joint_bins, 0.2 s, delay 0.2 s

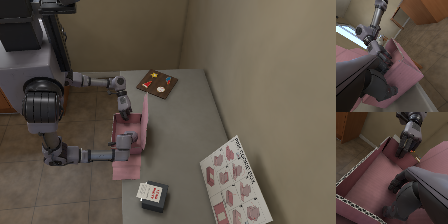R joints -13 -6 88 -147 64 92, 330 -31 18, 9 0 -100, 30 95 2, 41, tips 15 19 124, 23 75 125, 5 75 125, -11 40 66, -27 38 59. L joints -9 15 79 -110 75 58, 339 154 46, 24 -25 -94, 14 97 -22, 12, tips 15 -37 124, 22 -64 126, 5 -64 126, -12 -43 56, -28 -40 51. Torso joints 579. Base. Camera 266 -819 1252, 22 61 -76, 97 -24 8

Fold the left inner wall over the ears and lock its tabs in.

128 128 128 128 128 128 142 128 128 128 128 128 128 128 128 128 128 128 128 128 128 128 123 126 140 113 120 133 0 128 128 128 128 128 128 128 128 128 128 128 128 128 128 128 128 128 128 128
